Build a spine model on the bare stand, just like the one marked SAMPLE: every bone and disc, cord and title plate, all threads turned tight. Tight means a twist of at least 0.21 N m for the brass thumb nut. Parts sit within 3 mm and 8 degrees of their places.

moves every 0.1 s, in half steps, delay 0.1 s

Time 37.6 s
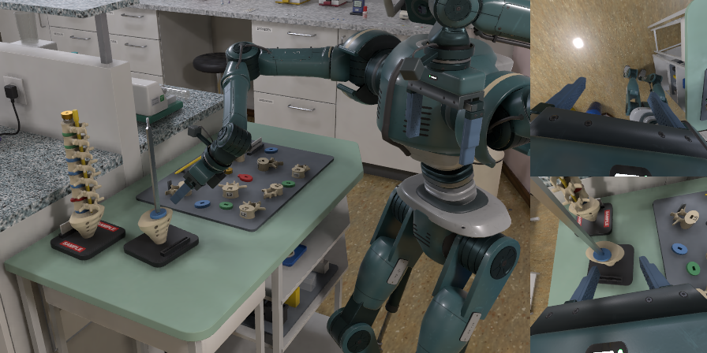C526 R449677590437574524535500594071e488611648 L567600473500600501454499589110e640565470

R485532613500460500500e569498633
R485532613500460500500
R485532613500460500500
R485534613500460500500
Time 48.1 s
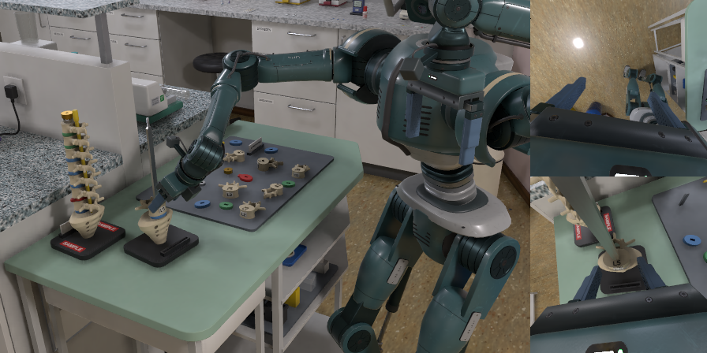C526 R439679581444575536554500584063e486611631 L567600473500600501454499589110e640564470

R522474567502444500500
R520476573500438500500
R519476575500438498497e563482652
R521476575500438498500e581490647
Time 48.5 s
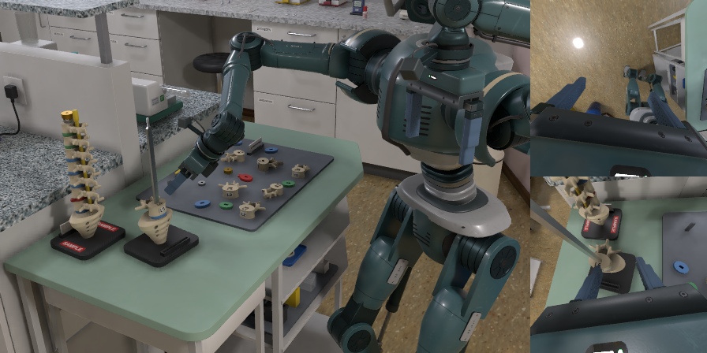C526 R444673593434574512518500598060e491606657 L567600473500600501454499589110e640564470

R522476573500438500500
R522478573500438500500
R522480571500440500496
R521486563500444500500
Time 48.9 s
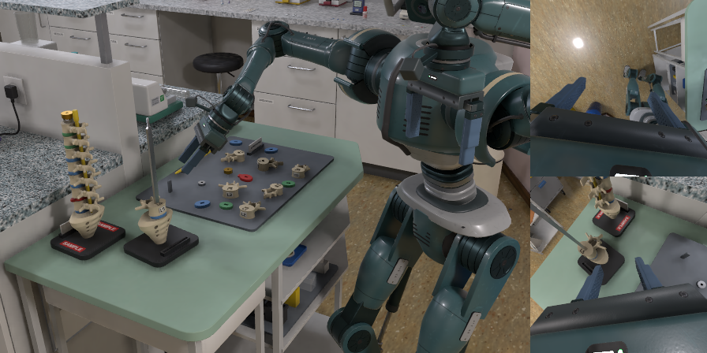C526 R448667609436575481472500596057e511607688 L567600473500600501454499589110e640564470

R519492557500448500500
R520500553502448500500
R524506551502448502500e563526526
R528516552500448500500e556524521
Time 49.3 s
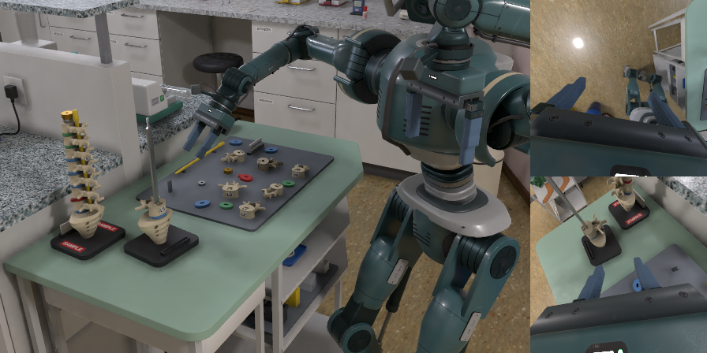C526 R453665622449575458437500578053e531614701 L567600473500600501454499589110e640564470

R532526552500446500500e543522513
R536534551500442500500
R540540553500438502500
R544542556500436502500
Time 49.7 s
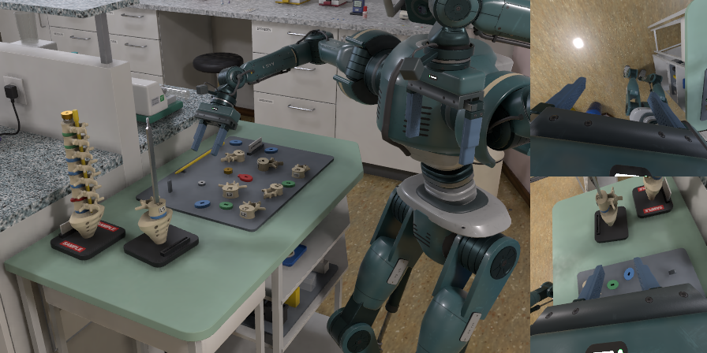C526 R460670634469575442412500548053e541618704 L567600474500600501454499589110e640565470

R546542558500436502500
R544542558500436500500
R543544560500436500500e459478489
R543544561502434500500e451466486
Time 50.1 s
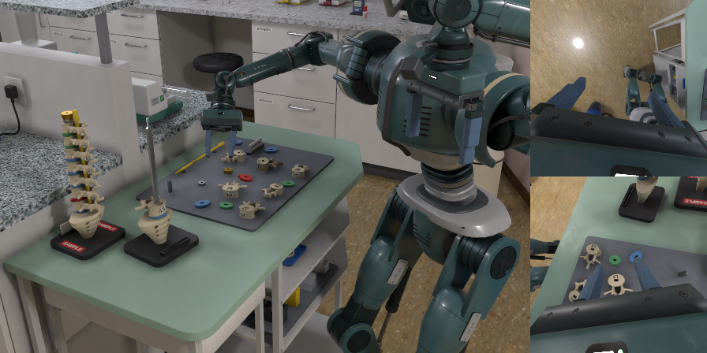C526 R469679646498574433400500504053e540619704 L567600474500600501454499589110e640565470

R543544561502434502500e446472481
R541542561500436502500
R541542561500438500500
R540540557502442500500
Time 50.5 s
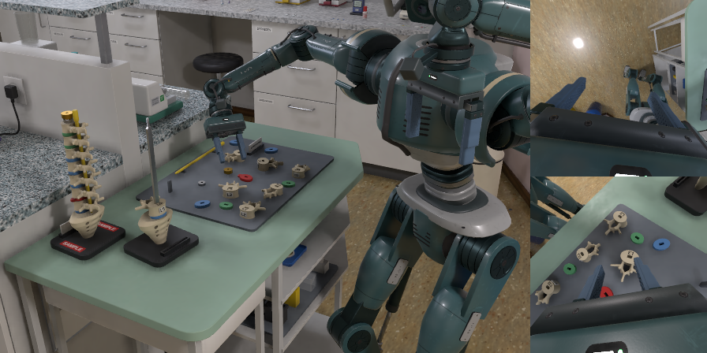C526 R478688660528574439409499458053e530613700 L567600473500600501454499589110e640565470

R533534546502452500500
R526526537502462500500
R517518526502474500500
R508510515500486500500
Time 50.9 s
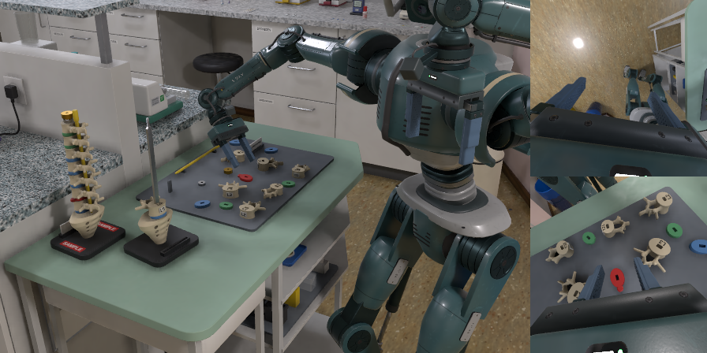C526 R485695670548574453430500428053e522613695 L567600473500600501454499589110e640565470

R504504504500494500500
hold
hold
R500500500
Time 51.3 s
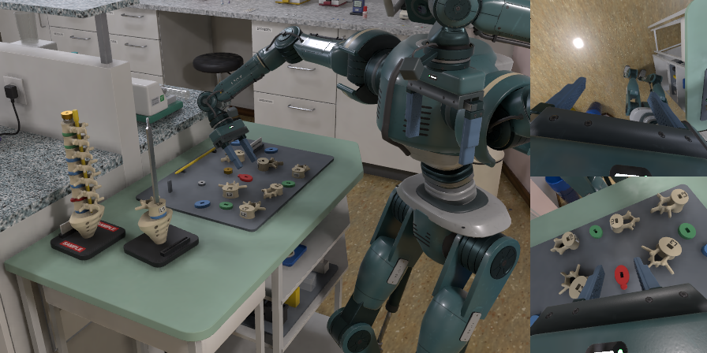C526 R486697672551574456435500424053e521613695 L567600473500600501454499589110e640564470

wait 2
R500512502500500500497
R500526502
R500538504500502500495
R500540504e484516484
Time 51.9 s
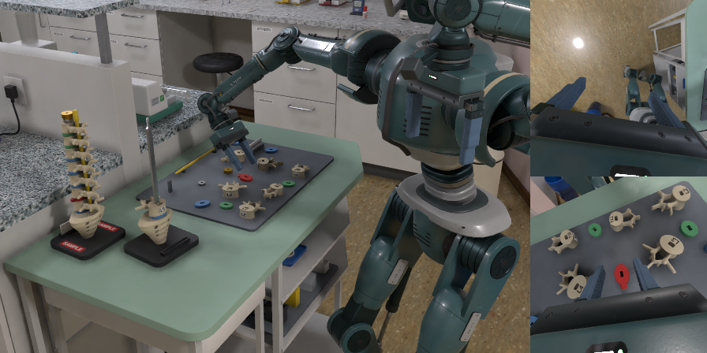C526 R486699672551574456435500424050e519614694 L567600473500600501454499589110e640564470

R498534502e487518488
R500526502
R498516500
R500510500
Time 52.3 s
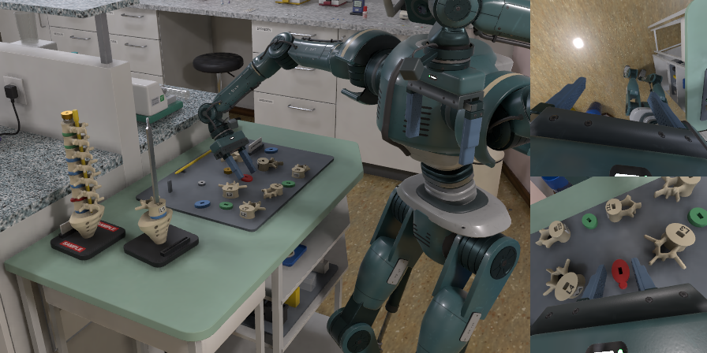C526 R486706672551574456435500424045e516617691 L567600474500600501454499589110e640565470

R500506500
hold
hold
R500500500502500500484
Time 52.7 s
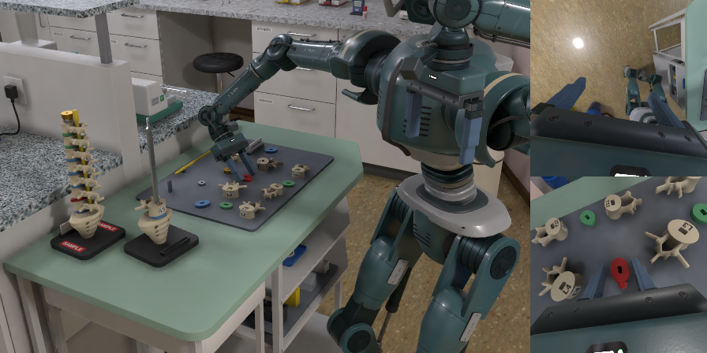C526 R486708672551574456435500424045e515617690 L567600473500600501454499589110e640565470

hold
R500500500500500500500
hold
hold
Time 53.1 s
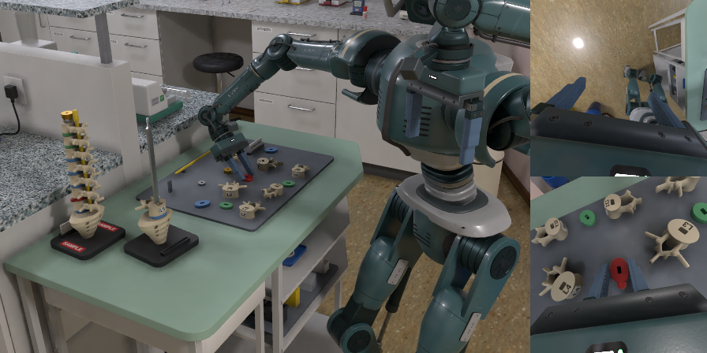C526 R486708672550574456435500424032e515617690 L567600473500600501454499589110e640565470

hold
R500482498
R498462496500502500500
R492444481500510500500
R482432462500518500500
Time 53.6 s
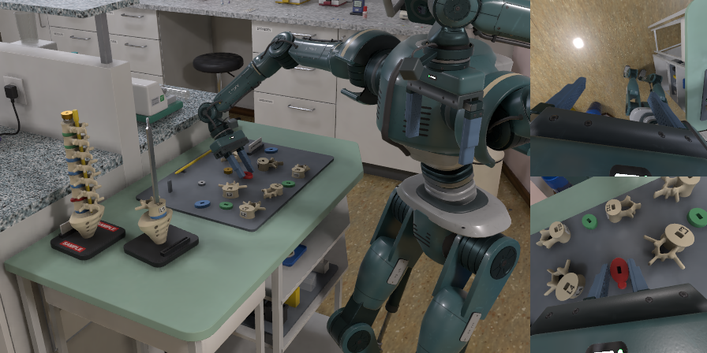C526 R486704672550575456434500425032e517616692 L567600474500600501454499589110e640565470

R471426440500530500500
R463422425498538500500
R458420414498544500500
R456420412498544498500
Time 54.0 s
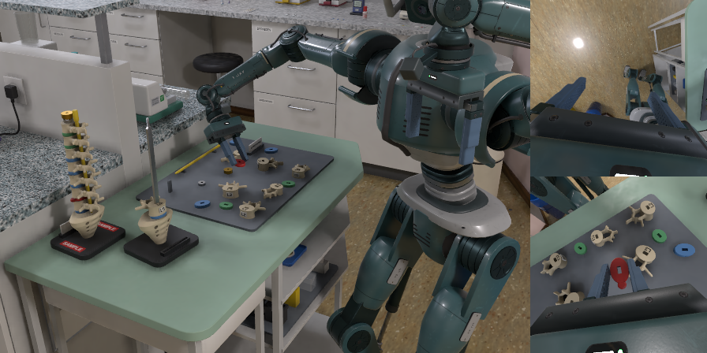C526 R480689660540575447420500439032e525613697 L567600474500600501454499589110e640565470

R456420412498544498500
R456418414498546500500
R458420416500546500500
R458420414500544500500
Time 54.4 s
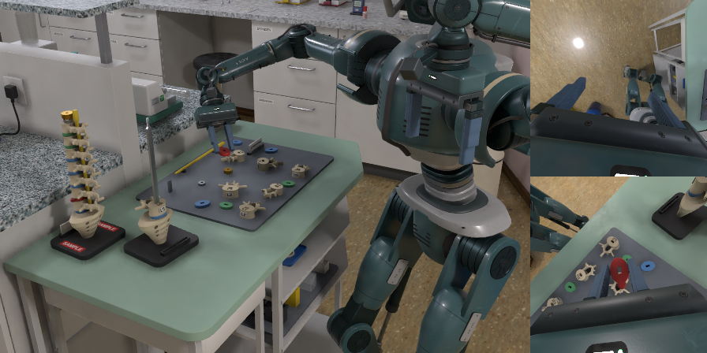C526 R471672642521575437405500468032e529612699 L567600473500600501454499589110e640565470

R458422414498544500500
R456420414498544500500
R456420416498546498500
R458420416500544498500
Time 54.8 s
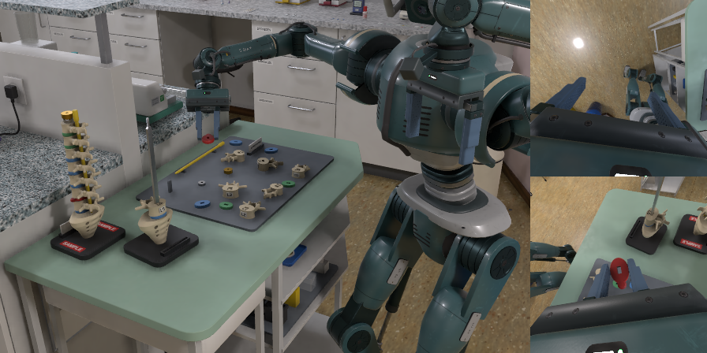C526 R462655623499575433400500501032e527611699 L567600474500600501454499589110e640565470

R456418414500544500500
R456420416498546500500
R457422418498544500500
R461426425500542500500e443468451
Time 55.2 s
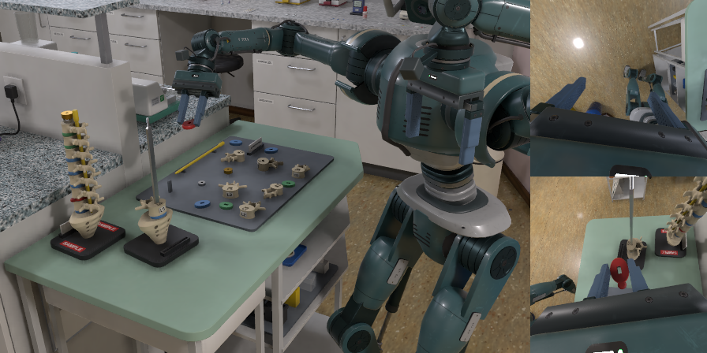C526 R452638605478575437406500533032e517608692 L567600473500600501454499589110e640565470

R465438435500536500500e451464452
R474450449498528500500
R482466466498520500500
R488478480500512500500
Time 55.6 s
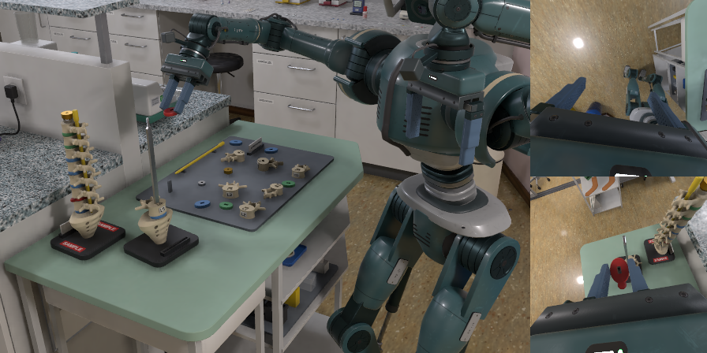C526 R445624591463575445417500556032e506602682 L567600473500600501454499589110e640565470

R495492491500506500500
hold
hold
hold
